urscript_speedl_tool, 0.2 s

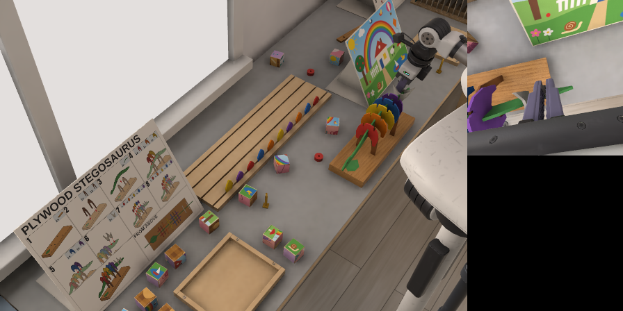R 489 1112 1236, -16 98 13, 63 0 78, 5. Base. Camera 1232, -1 75 66, 100 1 0

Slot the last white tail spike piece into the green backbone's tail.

speedl(in_tool([0.000, 0.000, 0.000, 0.00, 0.00, 0.00]), a=5)
rq_move(213)
set_base([0.000, 0.000, 0.00])
